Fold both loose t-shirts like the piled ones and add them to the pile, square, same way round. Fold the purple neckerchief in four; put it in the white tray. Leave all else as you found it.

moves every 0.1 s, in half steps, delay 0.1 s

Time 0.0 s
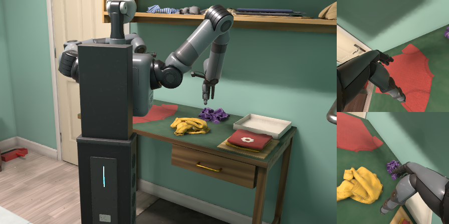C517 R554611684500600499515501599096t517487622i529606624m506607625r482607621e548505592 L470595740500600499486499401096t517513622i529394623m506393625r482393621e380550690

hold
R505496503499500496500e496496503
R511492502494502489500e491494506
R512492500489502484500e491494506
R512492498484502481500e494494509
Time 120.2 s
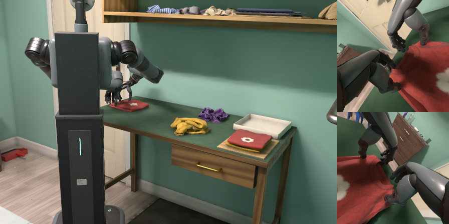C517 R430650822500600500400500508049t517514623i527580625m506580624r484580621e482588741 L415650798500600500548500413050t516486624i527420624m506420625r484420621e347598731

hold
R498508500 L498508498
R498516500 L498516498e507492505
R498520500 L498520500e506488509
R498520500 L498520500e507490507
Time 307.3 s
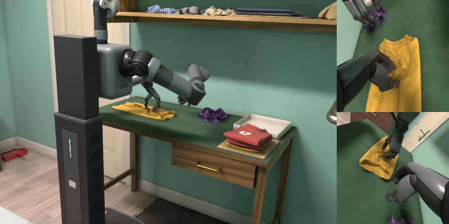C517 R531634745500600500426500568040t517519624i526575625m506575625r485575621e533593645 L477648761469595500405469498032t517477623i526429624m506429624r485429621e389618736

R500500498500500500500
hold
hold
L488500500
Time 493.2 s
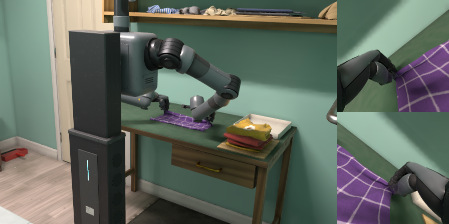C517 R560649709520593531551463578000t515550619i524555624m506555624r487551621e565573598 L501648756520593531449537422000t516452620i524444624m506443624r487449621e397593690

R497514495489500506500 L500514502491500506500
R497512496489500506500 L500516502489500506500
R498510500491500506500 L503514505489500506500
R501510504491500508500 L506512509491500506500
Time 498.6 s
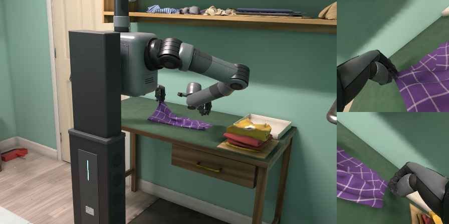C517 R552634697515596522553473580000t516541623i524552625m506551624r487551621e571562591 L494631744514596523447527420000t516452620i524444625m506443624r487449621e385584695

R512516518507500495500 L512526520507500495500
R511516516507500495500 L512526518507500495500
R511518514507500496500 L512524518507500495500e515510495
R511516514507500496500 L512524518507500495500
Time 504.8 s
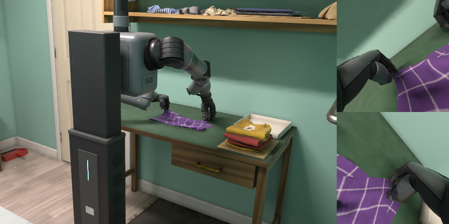C517 R563653730497596472553525581029t517524624i526569625m506570625r485570621e540564641 L501647756523591535450541424000t516452620i524444624m506443624r487449621e397593690

R525510491
R525510491
R525510491
R523510491i501508501
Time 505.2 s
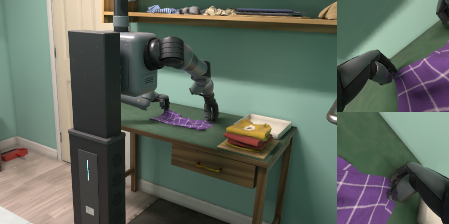C517 R567653730497596472553525581029t517524624i526569625m506570625r485570621e539565641 L501647756523591535450541424000t516452620i524444624m506443624r487449621e397593690

R523510491
R524510489
R524510489
R524510489
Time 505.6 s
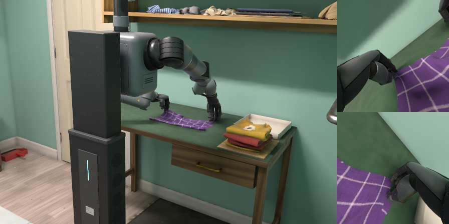C517 R571653729497596472553525581030t517524624i526570624m506570625r485570621e538565642 L501647756523591535450541424000t516452620i524444624m506443624r487449621e397593690

R521510492
hold
R507510493
R505510493
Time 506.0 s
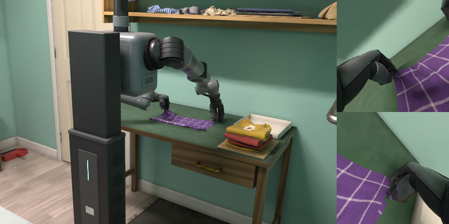C517 R575653728497596472553525581030t517524624i526570624m506570625r485570621e536566643 L501647756523591535450542424000t516452620i524444624m506443624r487449621e397593690

hold
Ri501508502
hold
R503504493
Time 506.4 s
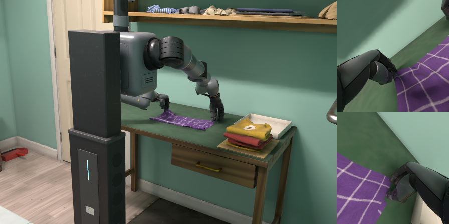C517 R575653728497596472553525581030t517524624i526570625m506570625r485570621e536566643 L501646756523591535450542424000t516452620i524444624m506443624r487449621e397593690

R503496495i501509501
R505490497
R502486500500500500500t500498500i501507500m500502500r500502500
R496488501508496498500t500497500i500500499m500503500e541498471
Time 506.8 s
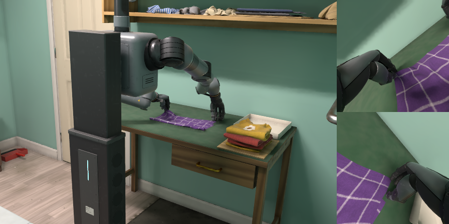C517 R576651727497596471553526581034t517524624i526578626m506570625r485571621e540565641 L502647756523591535450541424000t516452620i524444624m506443624r487449621e397593690

R490494502516492497500i500495499r500502500
R490500502518490498500i499494499m500501500
R492502502518490500500
R491502504520490500500
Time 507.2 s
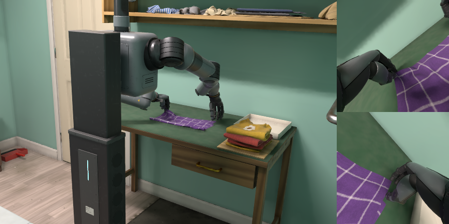C517 R574650728500598481548516586036t517521624i526574625m506573625r485573621e549564634 L502647756523591535450541424000t516452620i524444624m506443624r487449621e397593690

R489502504520490498500
R488500502520488498500
R490500502518488500500
R492500502518490500500
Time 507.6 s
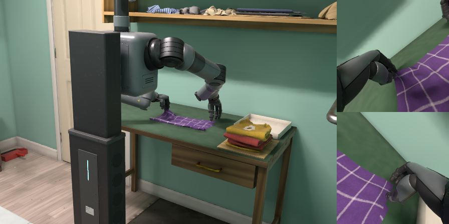C517 R572651730502600496541503591035t517521624i526573625m506573625r485573621e555566627 L502647756523591535450541424000t516452620i524444624m506443624r487449621e397593690

R492502502518492498500
R496502501512494500500
hold
R500500500
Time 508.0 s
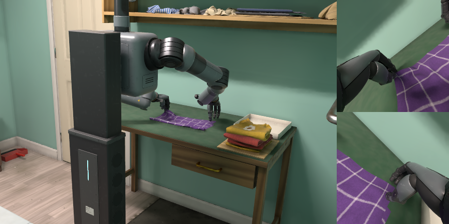C517 R570651731502600506536493593035t517521624i526573625m506573625r485573621e557569622 L502647756523591535450541424000t516452620i524444624m506443624r487449621e397593690

hold
R500502500
R500506498
R499510496498500500500
R497510495
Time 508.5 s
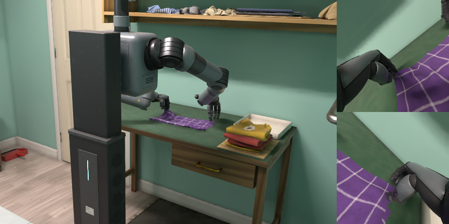C517 R570652730502600506536494593035t517521624i526573625m506573625r485573621e557569622 L502647756523591535450541424000t516452620i524444624m506443624r487449621e397593690

R497510496498500500500
R498510498
R498510500
R500510500
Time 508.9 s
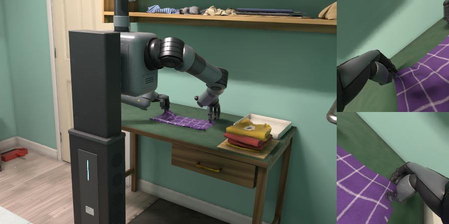C517 R570654730502600505536495593035t517521624i526573625m506573625r485573621e556570622 L502647756523591535450541424000t516452620i524444624m506443624r487449621e397593690

R500510498
R500512498
hold
hold
Rt501501500i500499500m500499500r500496500
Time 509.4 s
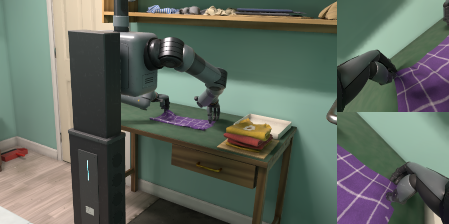C517 R570654730502600505536495593035t516521623i526573625m506573625r485573621e555570623 L501647756523591535450542424000t516452620i524444624m506443624r487449621e397593690

Rt501507499i500496499m500498499r501494500
Rt502513498i499493499m500496499
Rt502516497i499492499m500495499
Rt502517496i499492498m500495499r500498500
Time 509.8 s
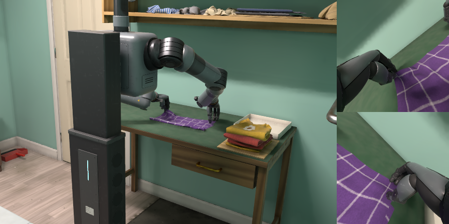C517 R570655729502600504536495593026t517526622i525568624m506570624r486567621e555570623 L501646756523591535450542424000t516452620i524444624m506443624r487449621e397593690

Rt501513497i500493499m500495499r500497500
R502506500t499488503i501506501m500502501r500503500
Rt499482504i501508502m500504501
Rt499480504i501509502m500505502
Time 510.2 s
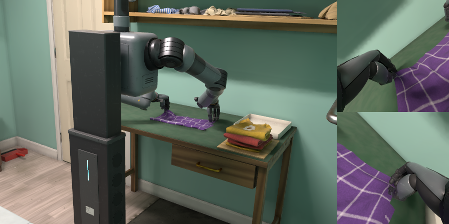C517 R570655730502600505536495593013t518536621i525565623m506567624r486567621e555571623 L502647756523591535450541424000t516452620i524444624m506443624r487449621e397593690

Rt499484503i500501501m500501501r500500499
Rt499487502m500499500r500499500
Rt499494502i500497500m500497500r500498500
R499510494t500502500i500497499m500498499r500495500
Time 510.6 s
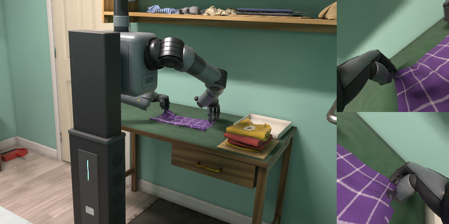C517 R570654730502600505536495593025t517527623i525568625m506569625r485568621e555570623 L501647756523591535450541424000t516452620i524444624m506443624r487449621e397593690

Rt500511498i500494498m500497499
Rt501516495i499491497m500495498r500496500
Rt501511497i500495499m500497499
Rt501511497i500495499m500496499r500498500
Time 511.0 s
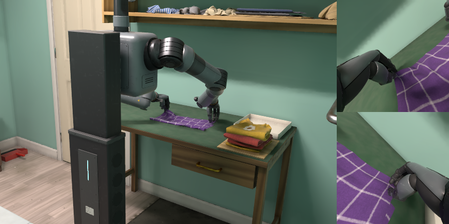C517 R569655729502600505536495593007t517538620i525560622m506564623r486563621e556571622 L502647756523591535450541424000t516452620i524444624m506443624r487449621e397593690

R502504500t500503500i500498500m500498500r500498500
Rt500498501i500501501m500500501r500498500
Rt500496502m500500501r500497500
Rt500495502
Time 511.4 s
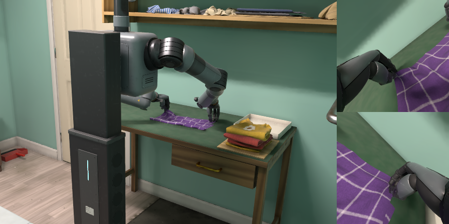C517 R570655729502600505536495593003t518541620i525559623m506563623r486561621e555571622 L502647756523591535450541424000t516452620i524444624m506443624r487449621e397593690

R500504498
R499504496t500497501m500499500r500499500
Rt500501500i500498500m500498500r500499500
hold
Rt500504499i500496499m500498500
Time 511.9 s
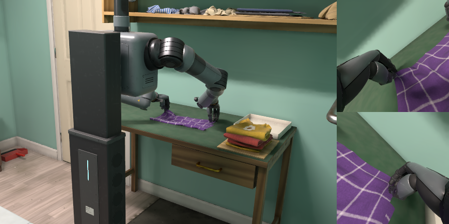C517 R570655729502600505536495593003t518541621i525559623m506562623r486559621e556571622 L502647756523591535450541424000t516452620i524444624m506443624r487449621e397593690

Rt501509497i500494498m500496499r500499500
R499504496t501511496i499493498m500495499
Rt501512495i499493497m500495498r500498500
Rr500498500
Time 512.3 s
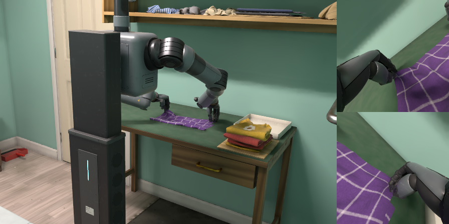C517 R569655729502600505536495593000t518546619i524555622m506558623r486558621e556571622 L502647756523591535450541424000t516452620i524444624m506443624r487449621e397593690

Rt501506498i499494498m500498500r500498500
Rt502503500i500495499m500499501
Rt500488505i500505502m500504502r500502500
Rt500487504i500504502m500503502r500504500
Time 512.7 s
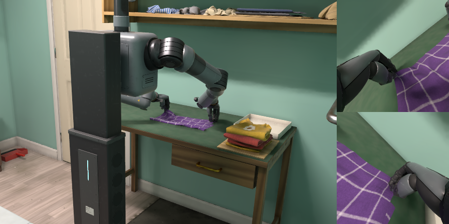C517 R569655729502600505536495593000t517547620i524556623m506556623r487556621e556571621 L502647756523591535450541424000t516452620i524444624m506443624r487449621e397593690

hold
R500500500t500490503i500503502
R502496500t500491503
R502490500t499491502
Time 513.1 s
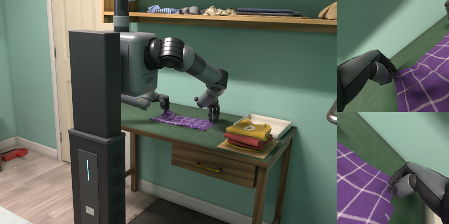C517 R569655729502600505536495593005t517538623i525560625m506559625r486559621e556571621 L502647756523591535450541424000t516452620i524444624m506443624r487449621e397593690

R500488502t499491501i500501499m500502500r500502500
R501490506494502501500t500491500i501506499m500508500r499508500
R502492508489502504500t500492499i501509499m500510500r499509500e493476528
R498494511487502507500t500495499m500508500r499508500e490474533
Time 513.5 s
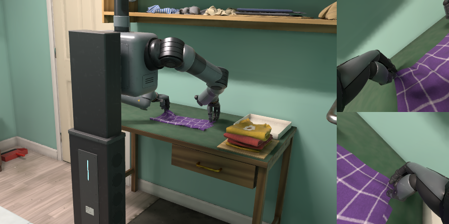C517 R570653729501600502537498593021t517527624i525564625m506564625r486564621e556569622 L502647756523591535450541424000t516452620i524444624m506443624r487449621e397593690

R498496511487502505500e484480534
R500496510487502505500
R500494510487500505500
R500496508487502505500
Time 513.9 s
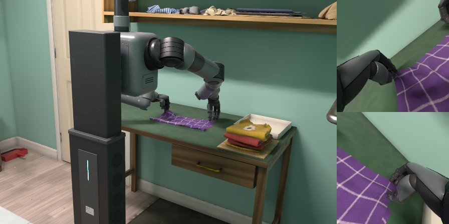C517 R570652731497600492538508592030t517523623i526570625m506570625r485570621e553565629 L502647756523591535450541424000t516452620i524444624m506443624r487449621e397593690

R498496511487502505500
R500498510487502505500
R500496508489502504500
R499498504493502504500
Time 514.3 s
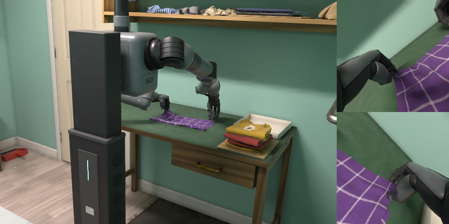C517 R570651733493598483539519590030t517523623i526570625m506570625r485570621e546564637 L502647756523591535450541424000t516452620i524444624m506443624r487449621e397593690

R498498500
hold
hold
hold
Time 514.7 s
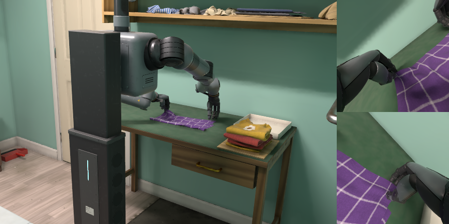C517 R569651733491598481539521590030t517523623i526570625m506570625r485570621e542564640 L502647756523591535450541424000t516452620i524444624m506443624r487449621e397593690

hold
R497508495
R496514489
R496512491
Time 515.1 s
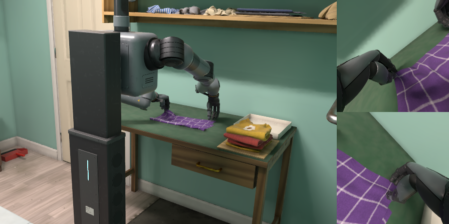C517 R569652732491598481539521590030t517523623i526570625m506570625r485570621e542564639 L502647756523591535450541424000t516452620i524444624m506443624r487449621e397593690

R497508496
R500508500
R500506500
R500506498
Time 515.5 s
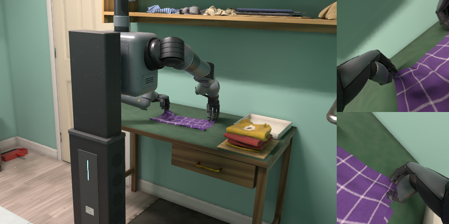C517 R569653732492598481539521590029t517523623i526569624m506569625r485570621e543565639 L502647756523591535450541424000t516452620i524444624m506443624r487449621e397593690

hold
Rm500501500
hold
Ri500502501
R496504493
